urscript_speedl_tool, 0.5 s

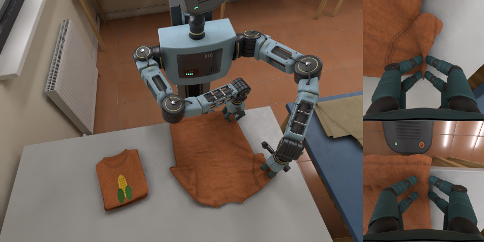R 202 938 608, -1 100 0, 98 1 19, 21, tips 19 -19 131, 19 18 131, -19 17 131, -19 -19 130. L 330 929 320, 0 100 0, 84 0 54, 0, tips 19 9 128, 19 -7 127, -19 -8 130, -19 8 129. Base. Camera 1753, -5 84 53, 100 6 0

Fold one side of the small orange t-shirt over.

speedl(in_tool([0.000, -0.009, 0.000, 0.00, 0.00, 0.00]), a=5) # right
rq_move(238) # right
set_thumb([0.000, 0.012, 0.000]) # right
set_index([0.000, -0.011, 0.000]) # right
set_middle([0.000, -0.013, 0.000]) # right
set_ring([0.000, -0.003, 0.002]) # right
speedl(in_tool([0.000, 0.000, 0.000, 0.00, 0.00, 0.00]), a=5) # left
rq_move(255) # left
set_thumb([0.000, 0.000, 0.000]) # left
set_index([0.000, 0.000, 0.000]) # left
set_middle([0.000, 0.000, 0.000]) # left
set_ring([0.000, 0.000, 0.000]) # left
set_base([0.000, 0.000, 0.000])
